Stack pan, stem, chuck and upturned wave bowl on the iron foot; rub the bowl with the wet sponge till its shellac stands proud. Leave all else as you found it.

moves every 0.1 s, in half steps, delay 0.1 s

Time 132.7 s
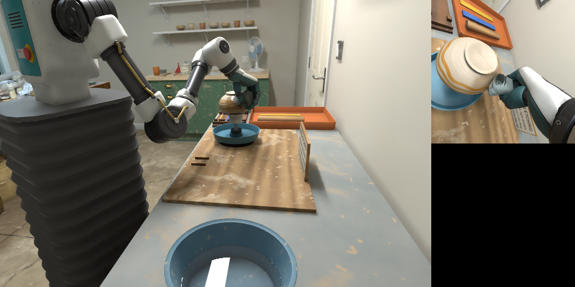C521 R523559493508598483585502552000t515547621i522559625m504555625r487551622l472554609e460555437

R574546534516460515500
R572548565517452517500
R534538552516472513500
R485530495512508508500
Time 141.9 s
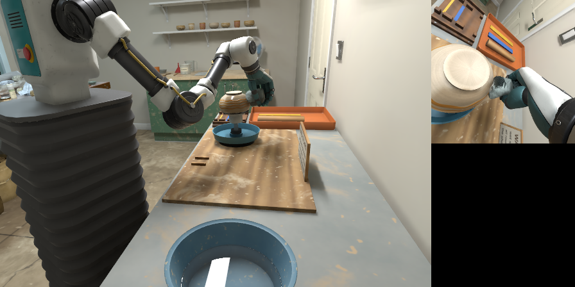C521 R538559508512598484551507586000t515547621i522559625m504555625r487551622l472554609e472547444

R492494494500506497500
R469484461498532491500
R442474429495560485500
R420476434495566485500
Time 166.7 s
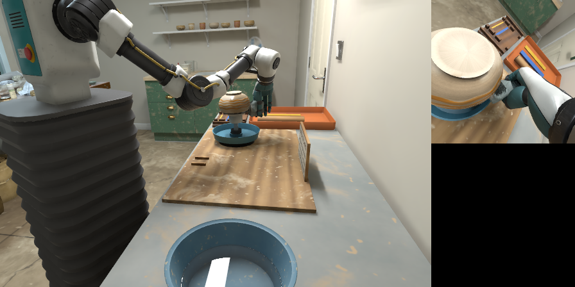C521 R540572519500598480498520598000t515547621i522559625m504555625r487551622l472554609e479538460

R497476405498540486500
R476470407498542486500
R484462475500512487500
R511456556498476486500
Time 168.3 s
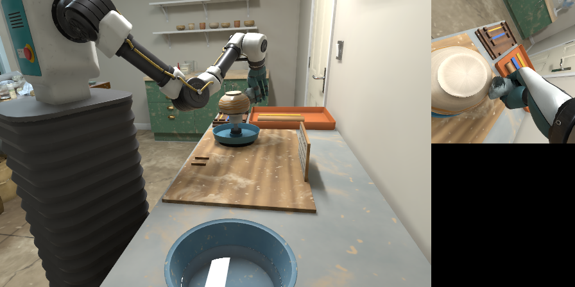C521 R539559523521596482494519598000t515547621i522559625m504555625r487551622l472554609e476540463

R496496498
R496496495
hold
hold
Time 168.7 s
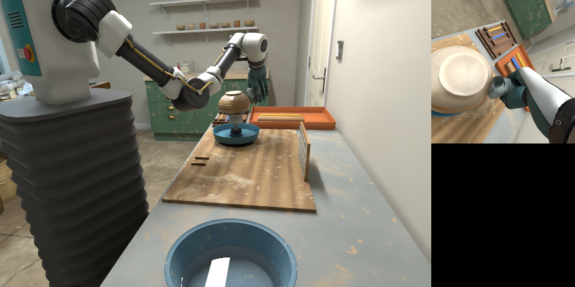C521 R538559522521596482494519598000t515547621i522559625m504555625r487551622l472554609e476540463

hold
R501484473501506492500
R503472445500514484500
R490476427498526483500
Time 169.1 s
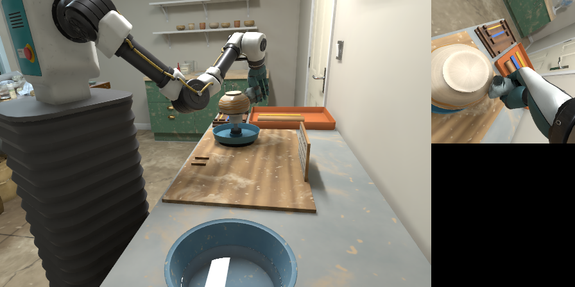C521 R539557519524595482498519598000t515547621i522559625m504555625r487551622l472554609e476541461

R477484433500530487500
R482486489501504492500
R498484549499470493500
R491490582499452496500
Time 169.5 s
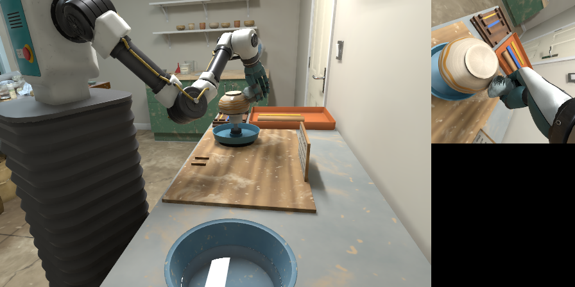C521 R537554513532593481504519598000t515547621i522559625m504555625r487551622l472554609e475544453

R482498574499456498500
R494500518498488501500
R513498457500524503500
R512502421501542504500
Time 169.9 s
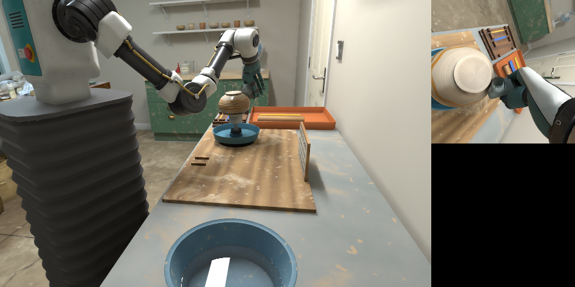C521 R537554518533593483494520598000t515547621i522559625m504555625r487551622l472554609e475543457

R500508423501540507500
R501506486500508506500
R509500550498472504500
R495498589498452501500
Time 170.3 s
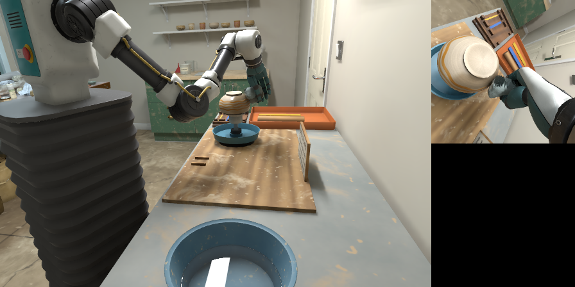C521 R539555511528594480504519598000t515547621i522559625m504555625r487551622l472554609e476544449

R477498580502456499500
R486492520502488496500
R507484452502524493500
R502486416501544492500
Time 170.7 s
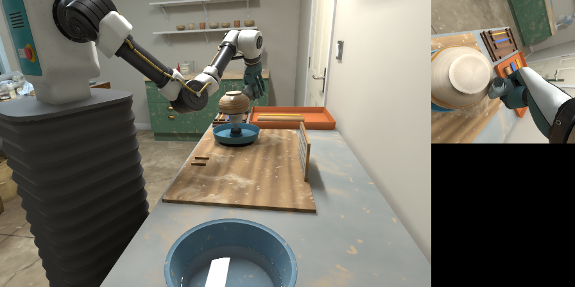C521 R537555522532594485486520597000t515547621i522559625m504555625r487551622l472554609e475541462

R487492424501542492500
R488492486500508494500
R499492551499470498500
R494498582498454501500
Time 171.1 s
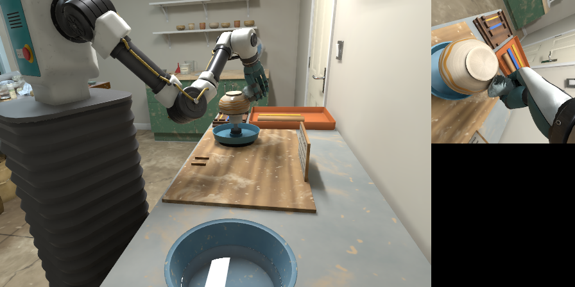C521 R537553512534592481503519598000t515547621i522559625m504555625r487551622l472554609e475545450

R484506574498456504500
R500508518499488508500
R525508455499524511500
R524520414499544514500
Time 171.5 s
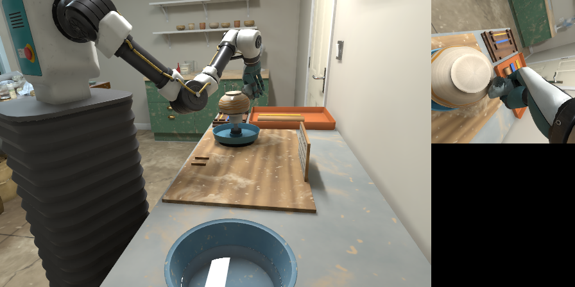C521 R537555522532594486484520597000t515547621i522559625m504555625r487551622l472554609e475542462

R511532414499540517500
R509538474497512518500
R518534545497478518500
R501534591497460518500
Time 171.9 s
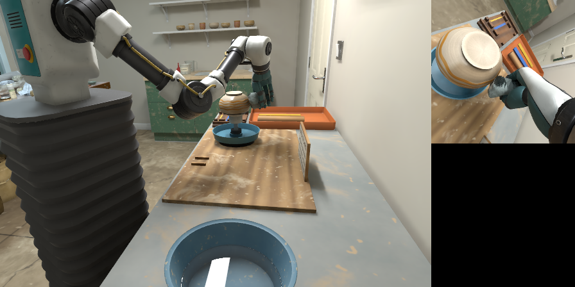C521 R541562510517597480499520598000t515547621i522559625m504555625r487551622l472554609e479541449

R474536599497452518500
R474534549497474518500
R504528470499512514500
R514520409499538508500
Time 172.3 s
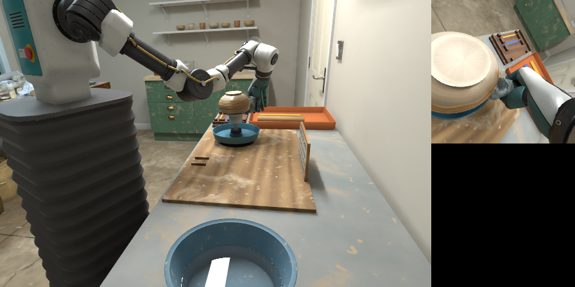C521 R539571524507598480475521594000t515547621i522559625m504556625r487551622l472554609e479534469

R497514395500546506500
R487508448498522504500
R499500533500484503500
R494494592500458500500
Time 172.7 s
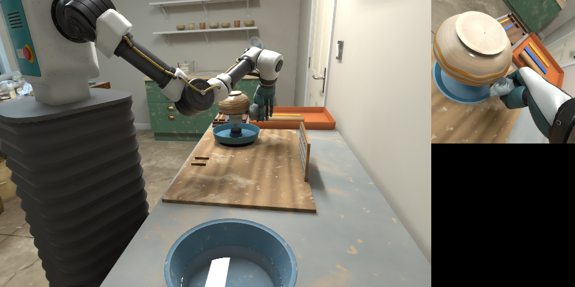C521 R539574509499598479493521598000t515547621i522559625m504556625r487551622l472554609e480540451

R473490604500452500500
R480492554499474498500
R510492475500510497500
R521492414500538494500
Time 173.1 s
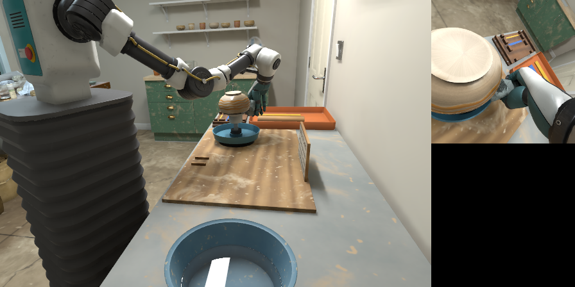C521 R539574522503598479475521594000t515547621i522559625m504556625r487551622l472554609e480534468

R505488395502546493500
R497482450503522492500
R506478537502484490500
R497472598502458487500
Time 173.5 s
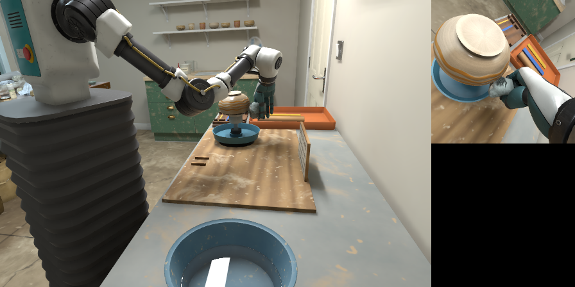C521 R541571512506598481489520597000t515547621i522559625m504556625r487551622l472554609e480538456

R472464611501450486500
R477460556503474485500
R509458477503512485500
R521462416503536485500
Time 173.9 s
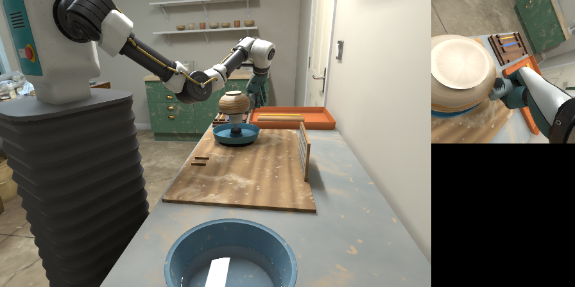C521 R539565526518597484473521594000t515547621i522559625m504556625r487551622l472554609e478535469

R505464404504540483500
R487476432502530487500
R484488466500518494500
R489496493
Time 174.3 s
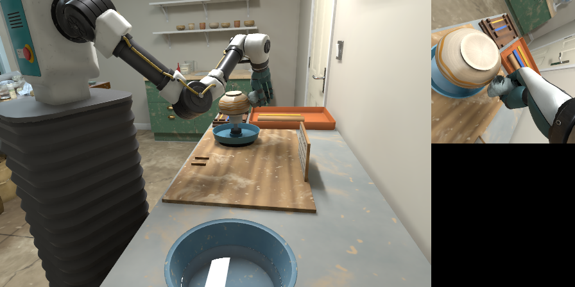C521 R540559508523595481500520598000t515547621i522559625m504556625r487551622l472554609e478542448

R493498501500502500500
hold
hold
hold
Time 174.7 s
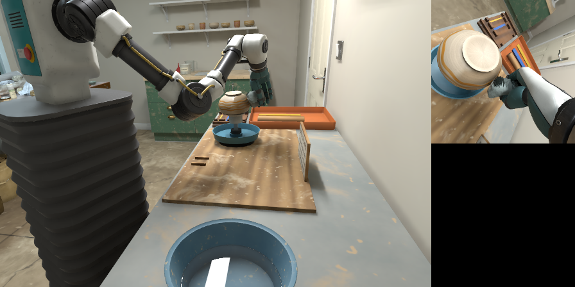C521 R540560509522595480501520598000t515547621i522559625m504556625r487551622l472554609e478542447

hold
R497494508499494498500
R493482551501468492500
R486468591503442485500
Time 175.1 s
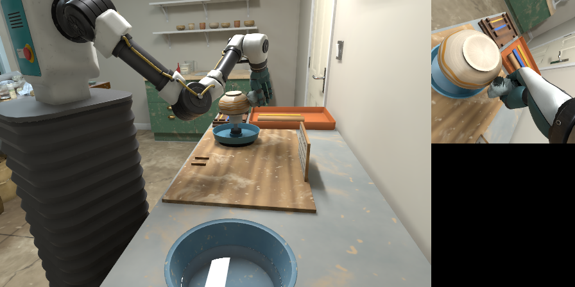C521 R540559512526595483493520598000t515547621i522559625m504556625r487551622l472554609e478542451

R464470599504436483500
R453480572504450489500
R478484514503486492500
R513482457503524492500
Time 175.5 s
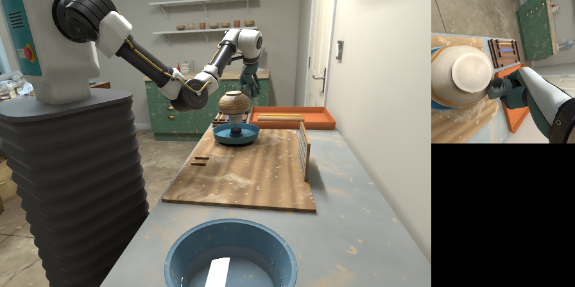C521 R534554528538593496462520590000t515547621i522559625m504556625r487551622l472554609e475541464

R522492424502544496500
R508500430502540499500
R500502487500506500500
R495498549498472504500
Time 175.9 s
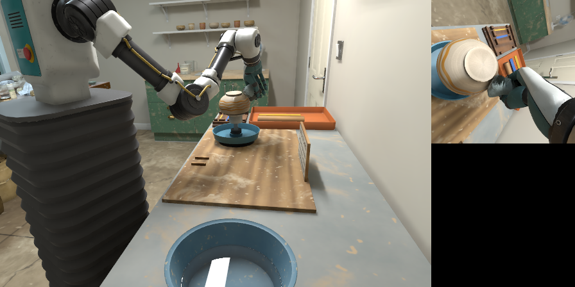C521 R538554515538592488484519597000t515547621i522559625m504556625r487551622l472554609e476543452

R477502580497454505500
R469508571497456505500
R496506517498488504500
R530500458500524503500
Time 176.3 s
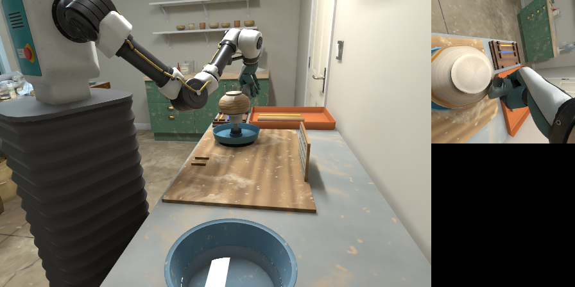C521 R534555529537593496459520589000t515547621i522559625m504556625r487551622l472554609e475540465

R532500420500544500500
R510500423502540499500
R493490482502508496500
R482482550502472493500
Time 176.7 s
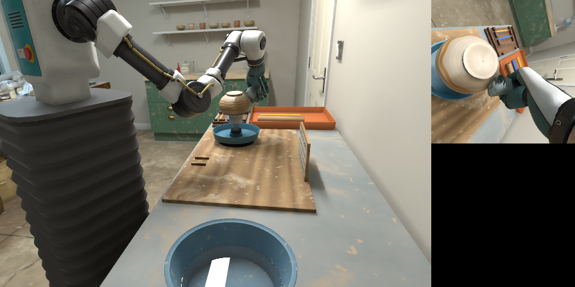C521 R539555515535593488481519596000t515547621i522559625m504556625r487551622l472554609e477542453

R463484579502454493500
R454490566502456493500
R485492513502488496500
R521492461502524499500
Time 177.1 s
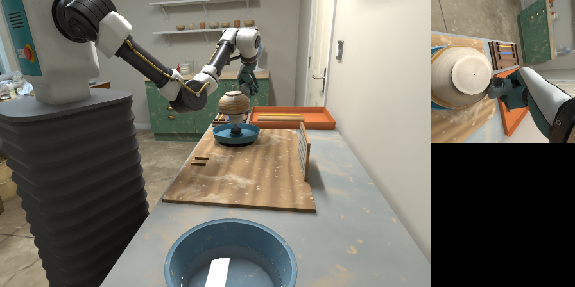C521 R533553528541591498459520589000t515547621i522559625m504556625r487551622l472554609e474542463

R531498426500544500500
R517506430500540503500
R508510488498508507500
R500510552495472510500
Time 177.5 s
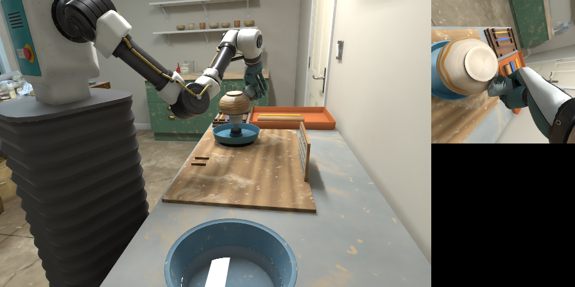C521 R538554515537592489481519596000t515547621i522559625m504556625r487551622l472554609e477543453

R479516589493454514500
R468528580492456515500
R501538520492488518500
R543544455492524518500
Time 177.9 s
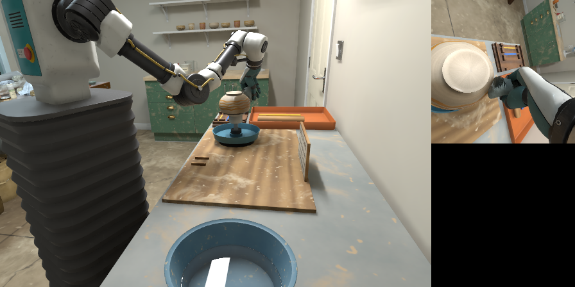C521 R535560531530595494453520586000t515547621i522559625m504556625r487551622l472554609e476537469

R545548408492544518500
R517546406493542519500
R497534469495512515500
R488520547496476511500
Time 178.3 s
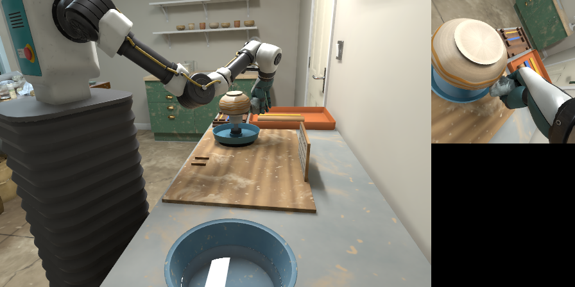C521 R542571515512598482474521594000t515547621i522559625m504556625r487551622l472554609e481537460

R465508588495456507500
R444502585497454505500
R472502529497482503500
R521502463498518501500
